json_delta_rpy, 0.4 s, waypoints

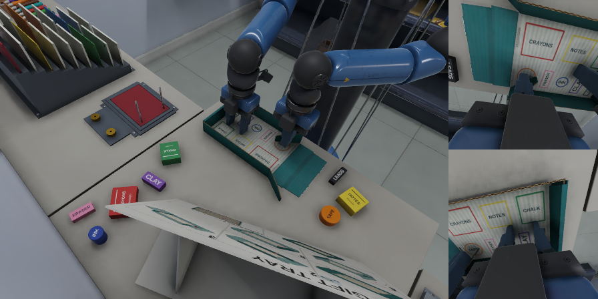R 367 -144 814, 0 0 -100, -7 -100 0, 40. L 342 1 833, 1 -1 -100, -6 -100 0, 0. Base. Camera 818 134 1384, -50 -35 -79, -62 79 4

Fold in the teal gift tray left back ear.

{"right": {"position": {"x": 0.0, "y": 0.1, "z": -6.1}, "rotation": {"roll": 0.2, "pitch": 0.0, "yaw": 0.0}}, "left": {"position": {"x": -12.5, "y": -11.5, "z": -0.2}, "rotation": {"roll": -0.2, "pitch": 0.1, "yaw": -0.1}}, "base": {"forward": -0.1, "left": 0.0, "turn_left": 0.0}}
